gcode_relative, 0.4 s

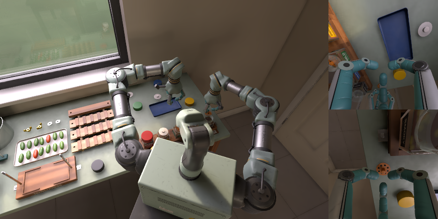R 581 -23 38, 0 0 -100, -11 99 0, 23, tips 0 -20 132, 17 10 132, -17 10 132. L 504 191 123, 0 0 -100, 59 81 0, 25, tips 0 20 133, 18 -10 133, -17 -10 132. Base. Camera -227 4 929, 62 20 -76, 32 -95 1

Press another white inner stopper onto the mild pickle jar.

T1 G91 G1 X0.2 Y0.7 Z-21.8 A-0.1 B0.2 C0.0 S15.8
T1 M100 (thumb) 0.0 2.8 0.9
T1 M100 (index) -2.2 -1.5 1.1
T1 M100 (middle) 2.7 -1.3 1.1
T2 G91 G1 X0.0 Y0.0 Z0.0 A0.0 B0.0 C0.0 S24.3
